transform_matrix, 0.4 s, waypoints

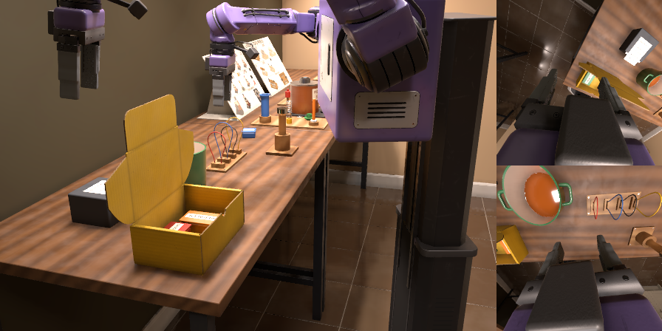R 372 -356 232, 6 -1 -100, -18 -98 0, 66. L 553 200 371, 14 0 -99, 0 -100 0, 80. Base. Camera 246 1000 508, 4 -94 -33, -100 -3 -3
right matrix: 0.982 -0.180 0.059 0.372 -0.180 -0.984 -0.008 -0.356 0.059 -0.003 -0.998 0.232; gripper: 0.066
left matrix: 0.989 -0.002 0.145 0.553 -0.001 -1.000 -0.003 0.200 0.145 0.003 -0.989 0.371; gripper: 0.080
base: 0.000 0.000 0.000

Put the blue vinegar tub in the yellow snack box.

right matrix: 0.992 -0.125 0.035 0.362 -0.125 -0.992 -0.008 -0.523 0.036 0.003 -0.999 0.226
left matrix: 0.989 -0.001 0.145 0.553 -0.001 -1.000 -0.002 0.201 0.145 0.002 -0.989 0.372
